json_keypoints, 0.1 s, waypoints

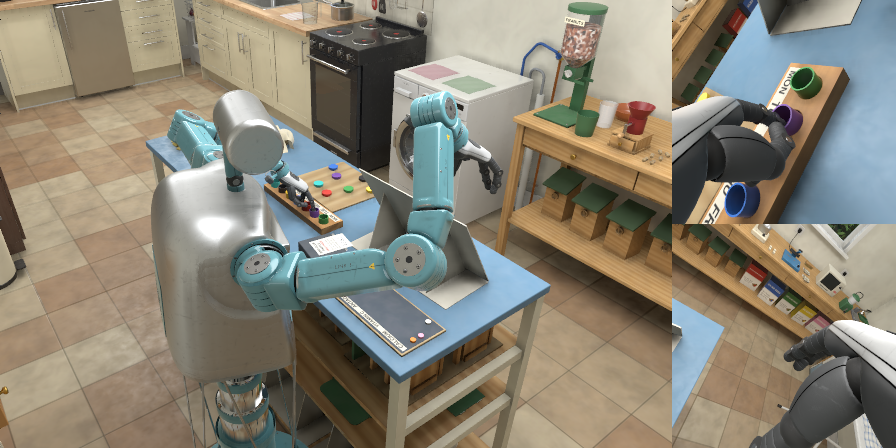R 489 -231 487, 0 0 -100, 100 0 0, 96, tips 15 -12 123, 21 106 124, 4 106 125. L 329 524 48, -13 2 -99, -98 17 13, 0, tips 33 -78 94, 29 -110 122, 6 -40 64. Base. Camera -134 -1122 1090, 29 79 -55, 94 -35 0
{"right": {"points": [488.9, -230.9, 607.4, 430.8, -230.7, 487.5, 546.8, -230.6, 487.4], "thumb": [15.0, -12.0, 123.1], "index": [21.2, 105.6, 124.3], "middle": [4.0, 106.3, 125.3]}, "left": {"points": [344.0, 522.2, 166.9, 319.2, 526.2, 49.1, 338.8, 522.8, 46.6], "thumb": [32.5, -77.8, 94.4], "index": [29.0, -109.6, 121.7], "middle": [5.6, -40.0, 64.0]}, "base": [0.0, 0.0, 0.000]}

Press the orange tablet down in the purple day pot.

{"right": {"points": [488.7, -230.8, 607.0, 430.6, -230.8, 487.0, 546.6, -230.8, 486.9]}, "left": {"points": [342.6, 520.1, 165.0, 318.5, 524.3, 47.1, 338.1, 520.9, 44.7], "thumb": [33.4, -77.8, 94.7], "index": [28.6, -109.6, 121.0], "middle": [5.6, -39.6, 64.0]}, "base": [0.2, 0.5, 0.000]}
